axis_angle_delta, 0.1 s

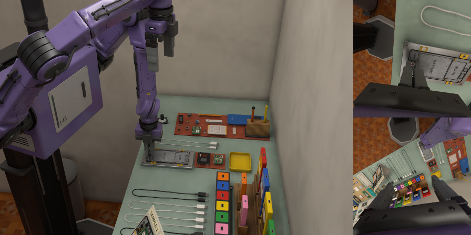R 419 60 493, 0 0 -100, 0 100 0, 94. L 307 175 33, 0 0 -100, 96 28 0, 9. Base. Camera 837 -819 955, -32 76 -56, 92 39 0

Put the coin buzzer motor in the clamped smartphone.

right position: 0.0 0.0 0.0
left position: 0.1 0.0 -0.2; gripper: 0.6
base: 0.0 0.0 0.0
